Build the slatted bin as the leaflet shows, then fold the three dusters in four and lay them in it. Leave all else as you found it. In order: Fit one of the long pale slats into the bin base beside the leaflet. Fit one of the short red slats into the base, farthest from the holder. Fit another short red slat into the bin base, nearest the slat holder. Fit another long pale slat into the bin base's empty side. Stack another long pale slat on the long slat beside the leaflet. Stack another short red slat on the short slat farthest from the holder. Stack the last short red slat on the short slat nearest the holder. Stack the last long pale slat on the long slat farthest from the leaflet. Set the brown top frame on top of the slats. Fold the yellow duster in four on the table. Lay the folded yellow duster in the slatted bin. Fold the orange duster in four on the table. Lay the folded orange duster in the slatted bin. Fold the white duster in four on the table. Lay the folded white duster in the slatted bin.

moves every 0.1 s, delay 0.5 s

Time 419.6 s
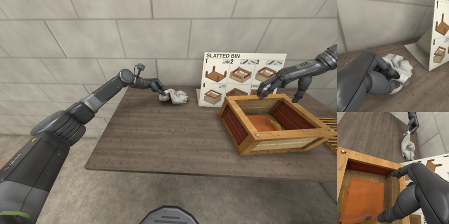C545 R602567338504600496407505538082t515499624i523595627m506598625r490540566l478539560e624538261 L492593385569568476467500406000t515461625i524449626m502453625r490457556l478458551e414569305 E503535

R484487502492508505500t500507500i500488500m500488500 L495465489505510513500e509467503
R484487502492508505500t500502500i500498500m500498500r500500499 L495466488506510513500
R484487502492508506500t500498500i500499500m500499500r500500499 L496467487507511513500
R484487501492508506500t500501500i500497500m500498500r500501500 L496470486508511513500
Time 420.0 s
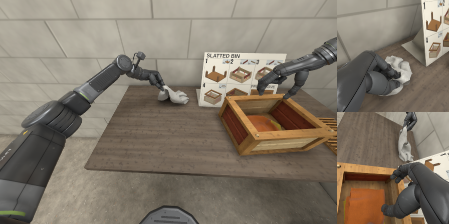C545 R597563339498599488411504545057t515513624i523586625m506585625r490540566l478539560e622537263 L490583383557578473458499409000t515461625i524449626m502453625r490457556l478458551e415561306 E503535

R484488501492508505500t501508498i500494499m500494499r500500499l501500499 L497471486509511512500
R483487501492508505500t500501500i500499500m500499500r500500501l501500500 L497471486509511511500
R483488502493508505500t500501500i500499500m500499500 L497472485509511511500
R482489502493508506500t501508499i500496500m500496499r500500499l500500499 L497472485509511512500
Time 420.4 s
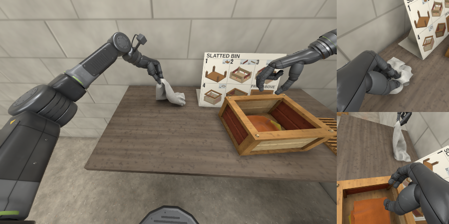C545 R590558340488596476417503555035t515523624i523574625m506573625r490540566l478539560e619535268 L487568378536589473446496416000t515461625i524449626m502453625r490457556l478458551e418546307 E503535

R482491502493508506500t500499500i500501500m499500500r500500499l500499500 L497472485509511512500
R480492502493508506500i500500501m500501500r499500500e496497503 L498472485509511512500
R479494503494508506500i500501500m500502501r500500501l500500501 L497472485509511511500
R478495503494508507500 L497472484509511511500
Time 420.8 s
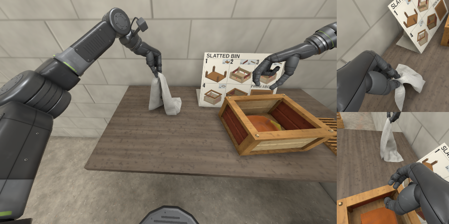C545 R583553340477592468423503564029t515526624i523570625m506569625r490540566l479539559e617534270 L486557373517596480434496425000t515461625i524449626m502453625r490457556l478458551e419538306 E503535

R477498503494508508500 L496474484509511511500
R477498504494508508500 L497474486509511511500
R477498503495509507500 L498475486509511509500
R477498503495509507500 L498476487509511508500
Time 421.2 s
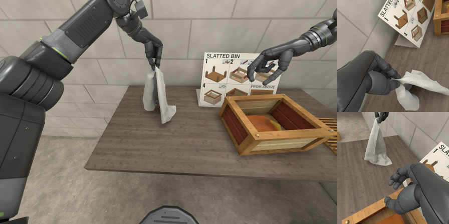C545 R576551342466586462430504572029t515526624i524570626m506569625r490540566l479539559e616533271 L484548369499600492425493435000t515461625i524449626m502453625r490457556l478458551e420530304 E503535

R477498502495508508500e500503499 L498478488509510507500e498487492
R476498503495508508500e501502499 L498480489509510506500
R477499503495508508500 L498481489509510505500
R476497503495509508500 L498479488510510505500
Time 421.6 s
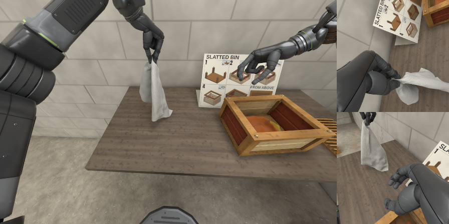C545 R567550344453579460438503578030t515524624i523569625m506569625r490540566l479539560e616536272 L483538364484598505417489446000t515461625i524449626m502453625r490457556l478458551e421524303 E503535

R477499503494509508500e501510502 L498479488510510505500
R476498503494508507500e500510502 L499480488509510505500
R477499503494508507500 L499481489509510505500
R476499503495508507500 L498481489509510506500
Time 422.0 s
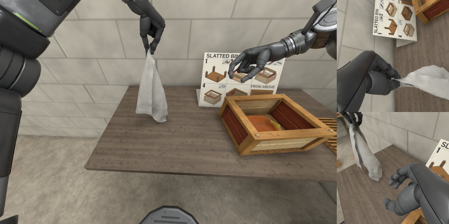C545 R557548345441570461447503585030t515524624i523569625m506569625r490540566l479539560e616535271 L482528360476595520411487456000t515461625i524449626m502453625r490457556l478458551e420518299 E503535

R476499503495508508500 L497481489509510506500
R476498503495508508500 L498480489509510505500
R478498502495508507500e500509502 L498482490509509505500
R482499501496507506500e500507502 L498485491507508504500
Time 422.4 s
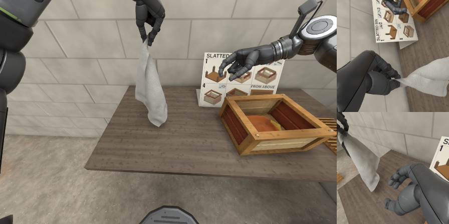C545 R548548347430561463457505590030t515524624i523569625m506569625r490540566l479539560e617539272 L482521356474590536407486467000t515461625i524449626m502453625r490457556l478458551e418515297 E503535

R488499500497505504500e500505501 L499490493505505503500
R494499500e500501500 L499494496
hold
hold
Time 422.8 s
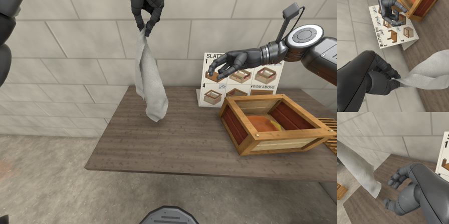C545 R539547349420550467466508594030t515524624i523569625m506569625r490540566l479539560e617541272 L482513353474582551404482478000t515461625i524449626m502453625r490457556l478458551e417513295 E503535

hold
hold
hold
L499499499
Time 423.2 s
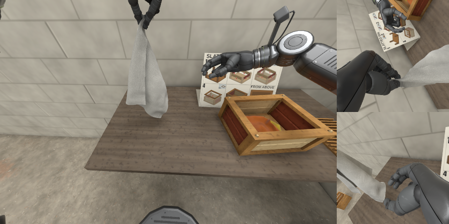C545 R535547350416545470471510595030t515524624i523569625m506569625r490540566l479539560e617542273 L482510351474578557404480483000t515461625i524449626m502453625r490457556l478458551e416512294 E503535

hold
hold
hold
hold
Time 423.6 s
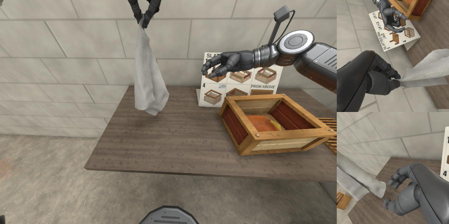C545 R534547349416545470471510595030t515524624i523569625m506569625r490540566l479539560e617542272 L482510351474578557404480483000t515461625i524449626m502453625r490457556l478458551e416511294 E503535

hold
hold
hold
hold
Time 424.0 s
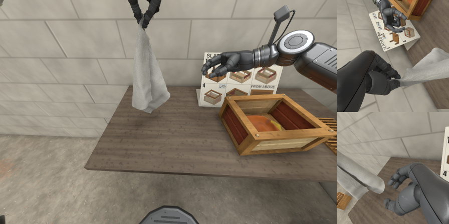C545 R535547349416545470471510595030t515524624i523569625m506569625r490540566l479539560e617542272 L482510351474578557404480483000t515461625i524449626m502453625r490457556l478458551e416511294 E503535

hold
hold
hold
hold
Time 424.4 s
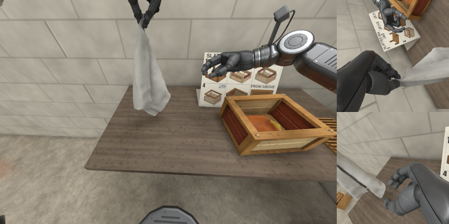C545 R535547349416545470471510595030t515524624i523569625m506569625r490540566l479539560e617542273 L482510351474578557404480483000t515461625i524449626m502453625r490457556l478458551e416511294 E503535

hold
hold
hold
hold
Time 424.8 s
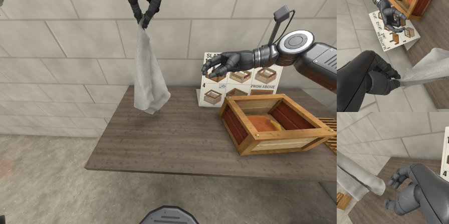C545 R534547349416545470471510595030t515524624i523569625m506569625r490540566l479539560e617542273 L482510351474578557404480483000t515461625i524449626m502453625r490457556l478458551e416511294 E503535

hold
hold
hold
hold
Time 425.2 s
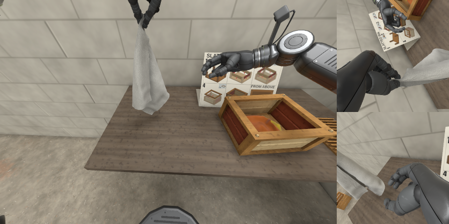C545 R534547349416545470471510595030t515524624i523569625m506569625r490540566l479539560e617542273 L482510351474578557404480483000t515461625i524449626m502453625r490457556l478458551e416511294 E503535

hold
hold
hold
hold
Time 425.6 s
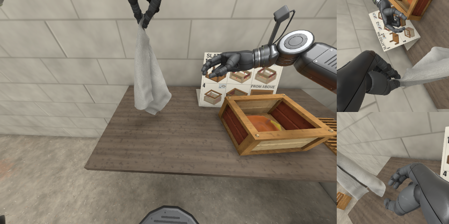C545 R535547349416545470471510595030t515524624i523569625m506569625r490540566l479539560e617542273 L482510351474578557404480483000t515461625i524449626m502453625r490457556l478458551e416511294 E503535

hold
hold
hold
hold
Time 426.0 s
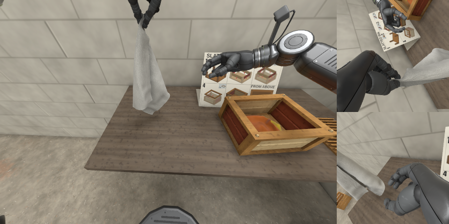C545 R535547349416545470471510595030t515524624i523569625m506569625r490540566l479539560e617542273 L482510351474578557404480483000t515461625i524449626m502453625r490457556l478458551e416511294 E503535

hold
hold
hold
hold
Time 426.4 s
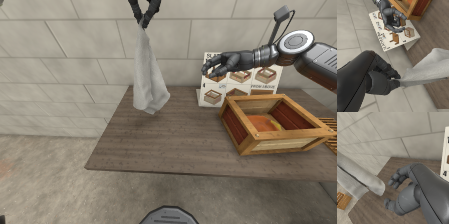C545 R535547349416545470471510595030t515524624i523569625m506569625r490540566l479539560e617542273 L482510351474578557404480483000t515461625i524449626m502453625r490457556l478458551e416511294 E503535

hold
hold
hold
hold
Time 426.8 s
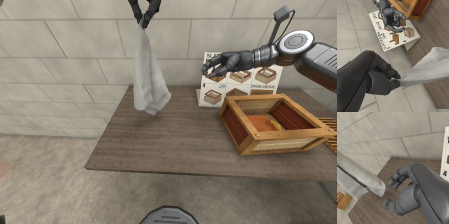C545 R535547349416545470471510595030t515524624i523569625m506569625r490540566l479539560e617542273 L482510351474578557404480483000t515461625i524449626m502453625r490457556l478458551e416511294 E503535

hold
hold
hold
R499498499
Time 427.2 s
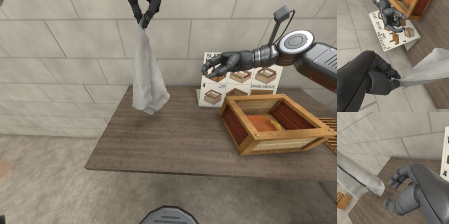C545 R535547349416545470471510595030t515524624i523569625m506569625r490540566l479539560e617542273 L482510351474578557404480483000t515461625i524449626m502453625r490457556l478458551e416511294 E503535

R498494498e498504502 L499494498e502500502
R498488498501500500500e497506503 L499488497501501500500e505498503
R499481497e495502503 L499480496e507493503
R500477497e493497503 L499477496e508489502
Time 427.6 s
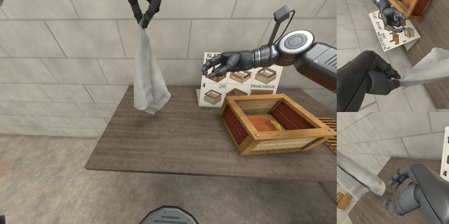C545 R535547349416545470471510595030t515524624i523569625m506569625r490540566l479539560e617542273 L482510351474578557404480483000t515461625i524449626m502453625r490457556l478458551e416511294 E503535

R499469498e491490503 L499470497e510481499
R498470498e490490504 L499471498e511481499
R499472499e490488504 L499472499e511481499
R499474500e491486502 L499474500e508481498
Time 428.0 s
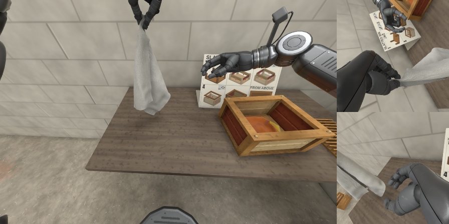C545 R534547351416545470471509595030t515524624i523569625m506569625r490540566l479539560e617546274 L482509352474578558403480483000t515461625i524449626m502453625r490457556l478458551e418513296 E503535

R499477500e492485501 L499477500e506481498
R498477499e492485501 L498477499e505481498
R499476499e492483501 L498476499e505480498
R499475499e491483502 L499475499e506479498
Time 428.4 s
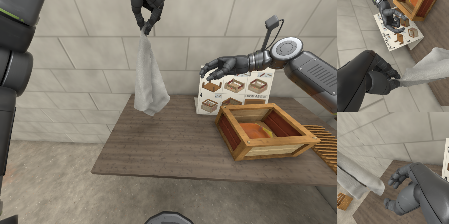C542 R535547356416545470471509595030t515524624i523569625m506569625r490540566l479539560e613552282 L482509358474577558403480483000t515461625i524449626m502453625r490457556l478458551e422516302 E503535

R499476499e492483502 L500476500e506479498
R499477500e492483502 L499477500e506480498
R499479500e492485502 L499479500e505482499
R499478500e492485502 L499478500e505482500
